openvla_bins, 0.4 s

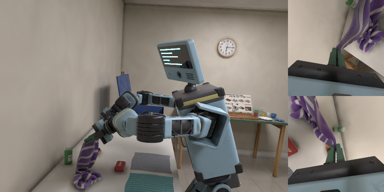R -270 192 1259, -68 71 17, -73 -69 -4, 6. L -287 227 1037, -85 51 15, 52 85 9, 3. Base. Camera 662, 6 -99 -16

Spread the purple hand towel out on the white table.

130 87 120 129 128 138 17 130 87 120 128 128 128 12 128 128 128
